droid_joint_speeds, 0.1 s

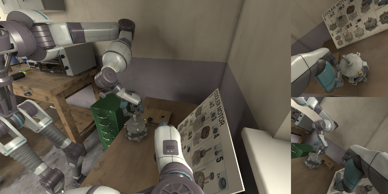R joints 76 30 -42 71 119 -80 -76, 771 -63 169, -9 56 -82, -14 81 57, 19, tips 24 31 133, 25 86 135, 8 54 93. L joints 117 50 -121 134 34 -82 114, 564 170 76, -1 1 -100, -96 -30 1, 0, tips 24 -46 133, 27 -70 135, 9 -54 85. Torso joints 458. Base. Camera 811 -359 535, -27 82 -51, 96 28 -4

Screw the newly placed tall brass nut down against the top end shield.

[0.00, 0.00, 0.00, 0.01, 0.00, 0.00, 0.01, 0.84, 0.000, 0.000, 0.000, 0.000, 0.000, 0.000, 0.000, 0.000, 0.000, 0.29, 0.49, -0.31, -0.13, -0.07, 1.72, -1.87, 1.00, 0.009, -0.009, -0.001, 0.001, 0.011, -0.001, 0.000, -0.010, -0.015, -0.001, 0.000, 0.000, 0.00]
